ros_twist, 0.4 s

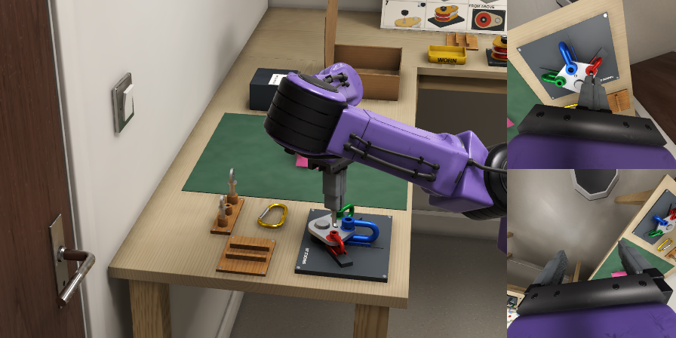R 345 -99 352, 0 0 -100, 0 100 0, 94. L 406 286 111, -8 1 -100, -39 92 4, 4. Camera -700 1032 839, 79 -42 -45, -47 -88 0

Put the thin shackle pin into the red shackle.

right_twist: {linear: {x: 0.000, y: 0.000, z: 0.000}, angular: {x: 0.00, y: 0.00, z: 0.00}}
right_gripper: {position: 0.094}
left_twist: {linear: {x: 0.001, y: 0.000, z: -0.022}, angular: {x: 0.00, y: 0.00, z: 0.00}}
left_gripper: {position: 0.000}
